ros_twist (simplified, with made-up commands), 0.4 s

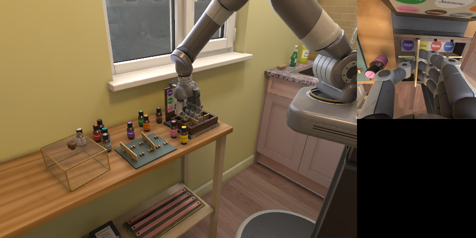R 573 113 67, -3 -11 -99, -24 -97 11, 1, tips 0 -13 175, 30 11 178, 0 11 177, -30 11 178. Base. Camera 64 930 543, 51 -73 -45, -83 -56 -1

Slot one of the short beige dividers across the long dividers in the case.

twist: {linear: {x: 0.000, y: 0.000, z: 0.000}, angular: {x: 0.00, y: 0.00, z: 0.00}}
gripper: {position: 0.012}
thumb: {thumb_x: 0.000, thumb_y: -0.019, thumb_z: 0.001}
index: {index_x: 0.000, index_y: 0.011, index_z: 0.001}
middle: {middle_x: 0.000, middle_y: 0.011, middle_z: 0.001}
ring: {ring_x: 0.000, ring_y: 0.015, ring_z: 0.000}
cmd_vel: {linear: {x: 0.000, y: 0.000}, angular: {z: 0.000}}
